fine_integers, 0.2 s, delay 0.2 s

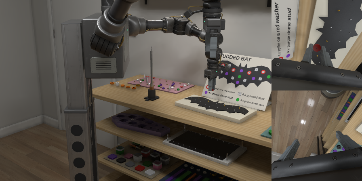R 477 -416 450, 0 0 -100, 0 100 0, 110. L 602 276 101, -1 0 -100, -64 -77 0, 23. Base. Camera 286 -1647 679, -6 95 -29, 100 6 -2
47701,-41562,45012,10,31414,-18,11000,60201,27618,10114,29560,-10609,-145,2321,0,0,0

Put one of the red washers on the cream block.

47693,-41576,45001,10,31415,-4,11000,64818,19477,9779,29576,-10627,-72,1829,0,0,0
